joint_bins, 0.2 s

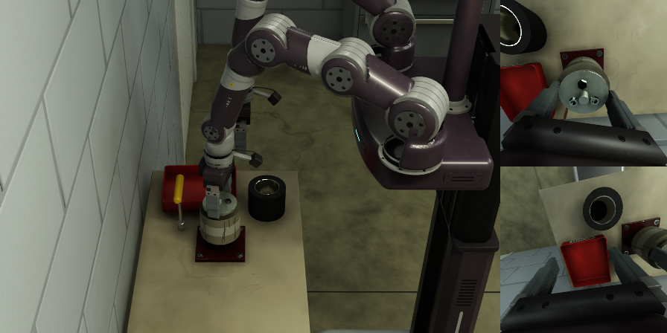R joints 0 44 23 104 1 10 -2, 411 -190 194, 0 0 -100, -1 100 0, 94. L joints -24 68 2 90 0 20 9, 461 11 149, 1 0 -100, 26 97 0, 83. Torso joints 909. Base. Camera 385 1450 1367, 0 -79 -61, -100 0 0

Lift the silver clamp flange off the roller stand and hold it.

128 128 128 128 128 128 128 255 128 123 128 131 128 129 128 198 128 128 128 128
